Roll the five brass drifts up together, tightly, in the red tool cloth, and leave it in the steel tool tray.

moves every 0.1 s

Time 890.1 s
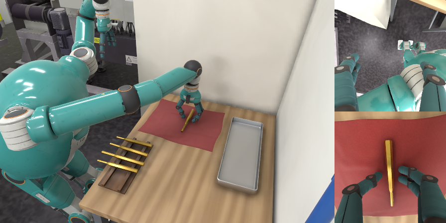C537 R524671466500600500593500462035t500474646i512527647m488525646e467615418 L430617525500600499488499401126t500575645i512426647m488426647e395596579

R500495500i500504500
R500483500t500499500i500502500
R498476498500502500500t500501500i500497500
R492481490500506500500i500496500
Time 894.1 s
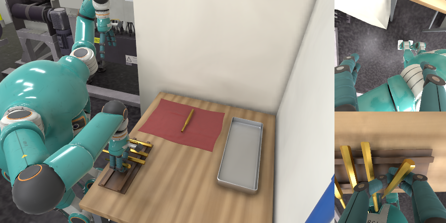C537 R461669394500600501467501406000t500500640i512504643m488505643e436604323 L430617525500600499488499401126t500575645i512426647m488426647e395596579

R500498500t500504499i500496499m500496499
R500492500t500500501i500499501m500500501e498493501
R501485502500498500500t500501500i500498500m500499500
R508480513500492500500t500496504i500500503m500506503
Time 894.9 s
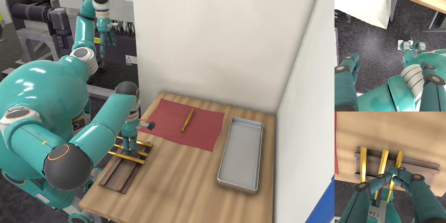C537 R469660406500600500491500400000t500495645i512505647m488511646e448601334 L430617525500600499488499401126t500575645i512426647m488426647e395596579

Rt500521487i500483490m500480491
Ri500484491
R500501500500500500500t500512493i500489495m500490496
R500500500t500504498i500495498m500497499
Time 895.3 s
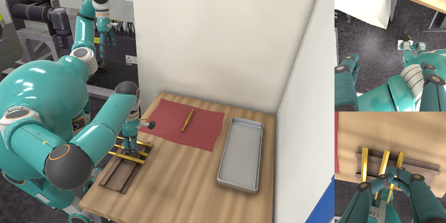C537 R469660406500600500491500400000t500500642i512503645m488504644e448601334 L430617525500600499488499401126t500575645i512426647m488426647e395596579

Rt500499500i500499500m500501501
R500499499500502500500t500495501i500502501m500504501
R500500498500504500500t500486501i500512501m500512501
R500500497500506500500t500478502i500515501m500519502
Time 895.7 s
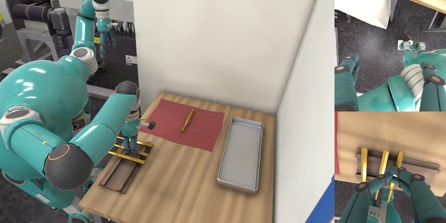C537 R469660406500600500489500401000t500494644i512506646m488508646e448601334 L430617525500600499488499401126t500575645i512426647m488426647e395596579

R500500496500508500500t500478502i500520501m500518501
R500500496500509500500t500485501
R499499495500510500500t500493500
R499499495500509500500t500498500
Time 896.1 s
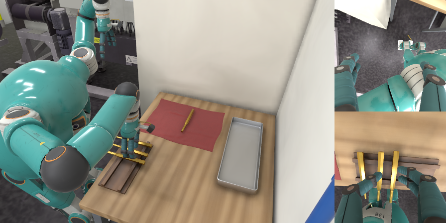C537 R469660404500600500475500403035t500473646i512524647m488525647e446601332 L430617525500600499488499401126t500575645i512426647m488426647e395596579

R500500496500508500500
R500500498500506500500t500501500
R500500498500504500500
Rm500499500
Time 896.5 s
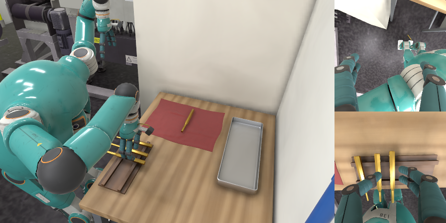C537 R469660403500600500467500406036t500473646i512526647m488526647e445600331 L430617525500600499488499401126t500575645i512426647m488426647e395596579

R499500499500501501500
R500500500
hold
Rt500502500i500497499m500498500
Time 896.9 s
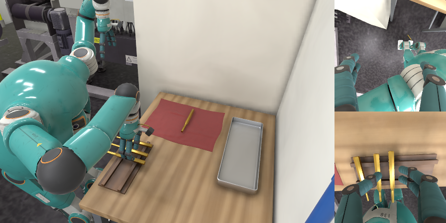C537 R469660402499600500465500406035t500473645i512526647m488525647e445600331 L430617525500600499488499401126t500575645i512426647m488426647e395596579

R495503502t500505500i500494499m500495500
R489508505t500505500m500495500
R488513506t500505500i500495500m500495500
R491516505500501499500t500505500i500495500m500495500
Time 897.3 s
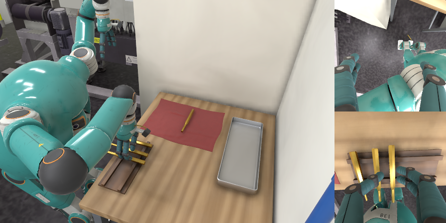C537 R465663404499600500465500406025t500478645i512520646m488521647e446602332 L430617525500600499488499401126t500575645i512426647m488426647e395596579

R495515503t500505500i500496500m500495500
R498511501t500505500i500495500m500495500
R499506500t500505500i500501500m500500499
R500502500t500505500i500502500m500502500
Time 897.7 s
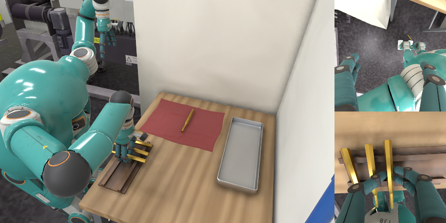C537 R464668405500600500465500406015t500484645i512516646m488516647e447604332 L430617525500600499488499401126t500575645i512426647m488426647e395596579

Rt500504499i500497499m500496499
Rt500511495i500489497m500489497
Rt500518491i500482494m500482494
Rt500521488i500482493m500481492
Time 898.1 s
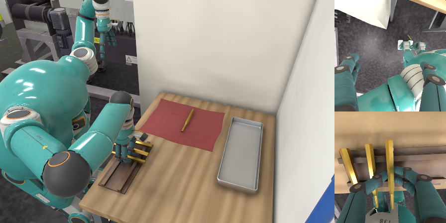C537 R464668405500600500465500406010t500488645i512514646m488514646e447604332 L430617525500600499488499401126t500575645i512426647m488426647e395596579

Rt500522488
Ri500483493
Rt500521489m500482493
R500495500
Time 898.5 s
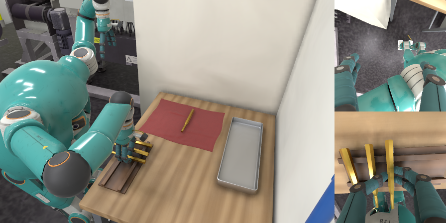C537 R464668405500600500465500406009t500488644i512514646m488514646e447604332 L430617525500600499488499401126t500575645i512426647m488426647e395596579

R501490500e498491502
R505483502500498500500
R509477506500495501500
R516481517500488501500
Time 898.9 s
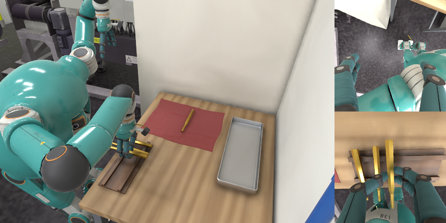C537 R466661406500600500468500405009t500488644i512514646m488514646e447600333 L430617525500600499488499401126t500575645i512426647m488426647e395596579

R525491530500479500500
R529497538500474500500
R530499540500472500500
R531500541500472499500e525504542
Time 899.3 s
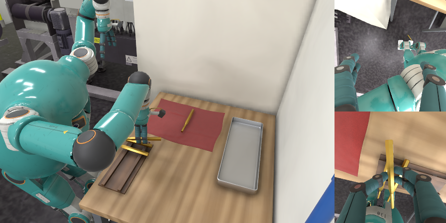C537 R476659419499600500499500400009t500488644i512514646m488514646e460602349 L430617525500600499488499401126t500575645i512426647m488426647e395596579

R531500541500472499500e521503542
R531499541500471499500e518504544
R531500541500471500500e515506544
R531499541501472500500
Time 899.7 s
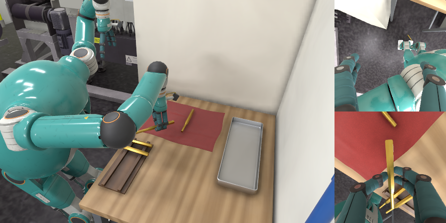C537 R492659440499600499547500412009t500488644i512514646m488514646e468604369 L430617525500600499488499401126t500575645i512426647m488426647e395596579

R531499541501472499500
R531499540500472499500
R531499540500472499500m500481492
R529503539501473499500
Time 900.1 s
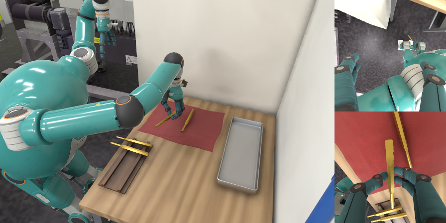C537 R506659458499600499580500439009t500488644i512514646m488514646e471607392 L430617525500600499488500401126t500575645i512426647m488426647e395596579

R526509535501476499500
R519517523500483499500
R510524511500492499500
R504523503
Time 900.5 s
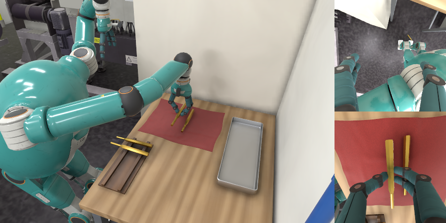C537 R514666469499600499592501462009t500488644i512514646m488514646e469612409 L430617525500600499488499401126t500575645i512426647m488426647e395596579

R502518500
R501510500
R500504500
hold
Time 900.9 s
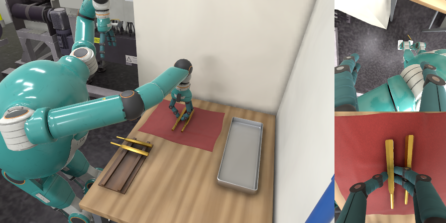C537 R514671469500600500592500462009t500488644i512514646m488514646e470615409 L430617525500600499488499401126t500575645i512426647m488426647e395596579

hold
R500500500500499500500t500520489m500482492
Rt500510494i500491496m500491495
Rt500495499i500504499m500504499
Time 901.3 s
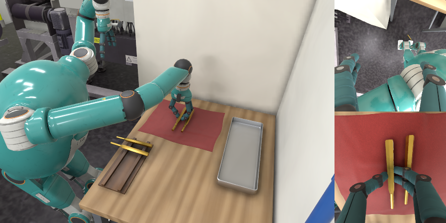C537 R514671469500600500593500463009t500488644i512514646m488514646e470615409 L430617525500600499488499401126t500575645i512426647m488426647e395596579

Rt500487501i500511500m500511500
Rt500486502i500512501m500512501
hold
Rt500495501i500507501
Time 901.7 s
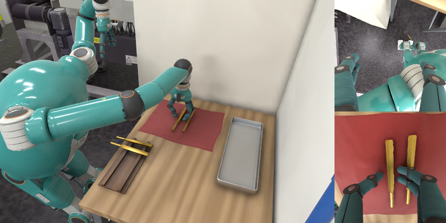C537 R514671469500600500593500463030t500476645i512523646m488523646e470615409 L430617525500600499488499401126t500575645i512426647m488426647e395596579

Ri500505501m500501500
R500497500
R500485500
R498474497500503500500i500499500
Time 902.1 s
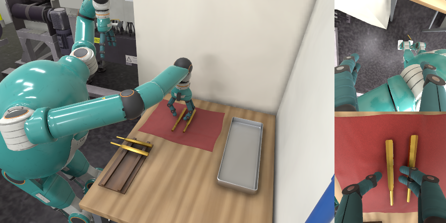C537 R514668469500600500593500463036t500473646i512528647m488525646e470613409 L430617525500600499488499401126t500575645i512426647m488426647e395596579

R490472487500510500500i500497500
R483478477500518500500
R478489469500525500500
R474497464500528501500
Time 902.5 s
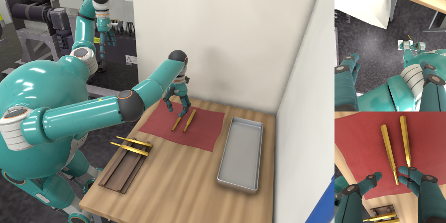C537 R508659460501600500580499440035t500473646i512525647m488525646e471607394 L430617525500600499488499401126t500575645i512426647m488426647e395596579

R473500463500529501500
R474501463500530500500
R473501463500530501500e493494455
R473500464500529501500e490492458
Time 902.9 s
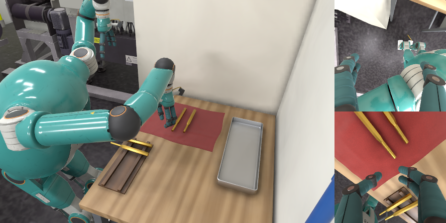C537 R496659443500600500546500411035t500473646i512525647m488525646e469605373 L430617525500600499488499401126t500575645i512426647m488426647e395596579

R473500464500530501500e488493459
R473501463500530501500e485494460
R474501463500529501500
R474500464500529501500
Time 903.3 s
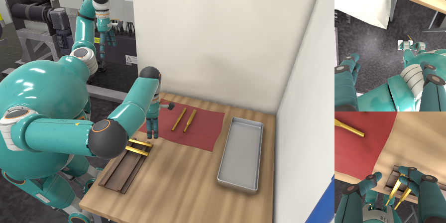C537 R484659427500600500503500400035t500473646i512525647m488525646e463602354 L430617525500600499488499401126t500575645i512426647m488426647e395596579

R475500465500528500500
R478500469499525500500
R483500476500520501500
R488500484500514501500
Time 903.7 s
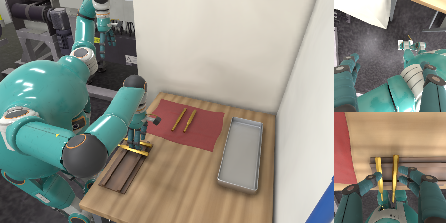C537 R475659414501600500468500405035t500473646i512525647m488525646e453601340 L430617525500600499488499401126t500575645i512426647m488426647e395596579

R494500492
hold
hold
R495505506t500502500i500498500m500499500
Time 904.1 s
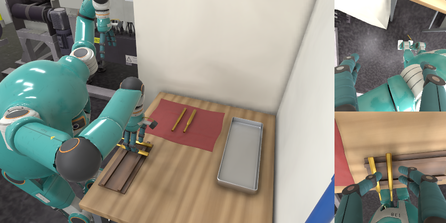C537 R472659411500600500460500408035t500473646i512525647m488525646e452600339 L430617525500600499488499401126t500575645i512426647m488426647e395596579

R490511510t500506500i500494500m500495500
R490515509500499500500
R493517506t500506500i500494500
R496515503t500506500i500494500m500495500e503504503
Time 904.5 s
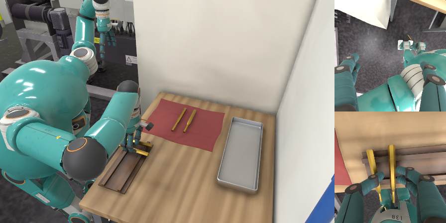C537 R468665415500600500461500408024t500479646i512520647m488521646e455603341 L430617525500600499488499401126t500575645i512426647m488426647e395596579

R499510501t500506500i500494500
R500504501t500506500i500500499m500496501
R500501500t500506500i500502500m500495500
Rt500500499i500503500m500495500
